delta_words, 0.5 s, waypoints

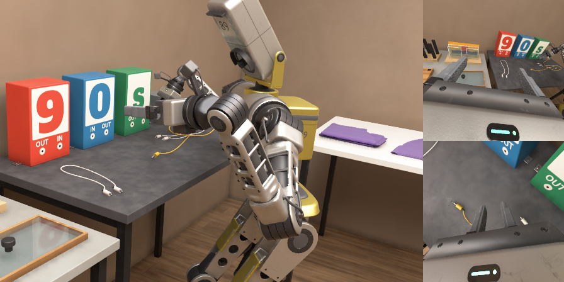R -187 456 1853, -50 83 -26, -47 0 88, 31. L -107 227 981, -74 16 66, 67 2 74, 110. Base. Camera 580, 2 28 96, 100 -9 0

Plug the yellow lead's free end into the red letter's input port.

R right 32 down 24 near 66 tipnear 3 ccw 33 tipleft 3 L right 0 B500500500
